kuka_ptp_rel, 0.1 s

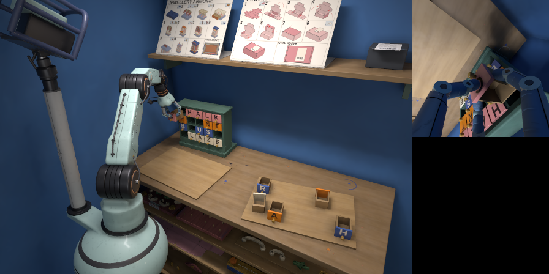R joints -30 39 62 -13 59 32, 614 304 259, 30 0 -95, 95 4 30, 35, tips 0 -10 142, 32 12 146, -30 12 146. Torso joints 307. Base. Camera -456 -703 871, 72 52 -47, 56 -83 -6

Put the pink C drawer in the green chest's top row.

PTP_REL {A1 0.02, A2 0.07, A3 -0.10, A4 0.02, A5 0.04, A6 -0.03}
GRIP(20.0)
